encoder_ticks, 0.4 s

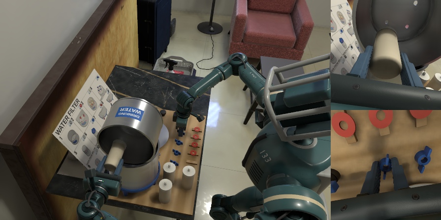R joints 92 63 -109 110 -96 73 -132, 417 -295 775, 1 0 -100, -1 100 0, 20. L joints 80 35 -77 54 -18 72 -87, 604 107 1008, 0 -99 -12, -100 0 -1, 46. Torso joints 295. Base. Camera 333 682 1836, 12 -72 -69, -98 -20 3
3095,2761,808,3305,956,2883,549,20,2963,2441,1168,2659,1843,2869,1056,46,295,0,0,2048

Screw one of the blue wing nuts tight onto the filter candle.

3095,2761,808,3305,956,2883,549,0,2969,2393,1163,2695,1819,2789,1086,36,295,0,0,2048
